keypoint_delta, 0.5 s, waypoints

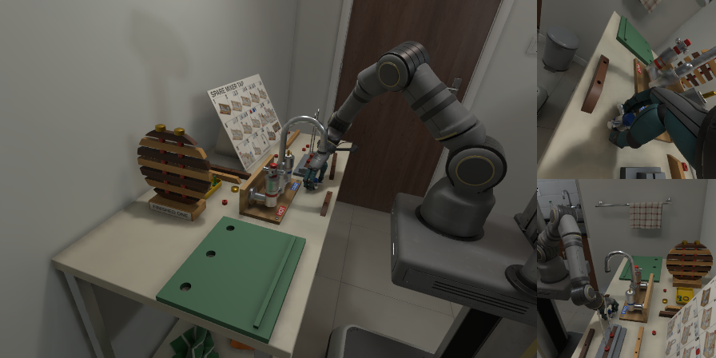R 184 479 836, 0 100 1, -72 1 -70, 39, tips 13 14 104, 20 66 105, 6 65 105. Base. Camera 493, 3 49 87, 100 -6 0

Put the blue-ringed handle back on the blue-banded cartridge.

R500501500493500493507500507t500504500i500493500m500494500 B500500500
